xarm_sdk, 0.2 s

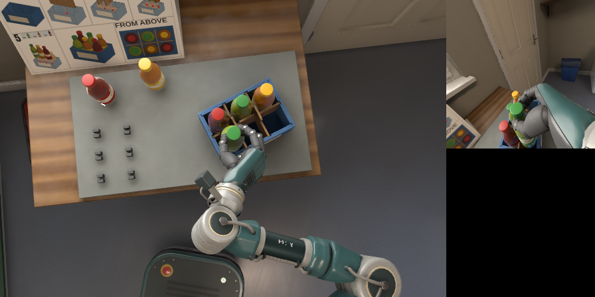R 575 -62 263, 65 40 -65, 53 -85 0, 21, tips 15 29 124, 23 65 125, 7 65 126, -11 42 56, -22 41 51. Base. Camera 451 -65 1155, 10 2 -99, 16 -99 0
arm.set_servo_cartesian([575.2, -62.3, 263.3, -179.9, -49.7, 31.6])
arm.set_gripper_position(182)
arm.move_thumb(14.8, 29.5, 124.1)
arm.move_index(23.0, 64.7, 125.0)
arm.move_middle(6.8, 65.3, 125.5)
arm.move_ring(-10.5, 42.4, 55.9)
arm.move_little(-21.9, 41.4, 50.9)
base.move(0.0, 0.0, 0.0)

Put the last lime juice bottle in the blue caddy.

arm.set_servo_cartesian([574.5, -62.0, 247.5, -179.9, -49.8, 31.6])
arm.set_gripper_position(50)
arm.move_thumb(17.1, 48.7, 117.7)
arm.move_index(22.0, 55.8, 122.5)
arm.move_middle(6.1, 54.6, 121.5)
arm.move_ring(-10.8, 42.6, 55.7)
arm.move_little(-21.4, 41.4, 50.8)
base.move(0.0, -0.1, 0.0)
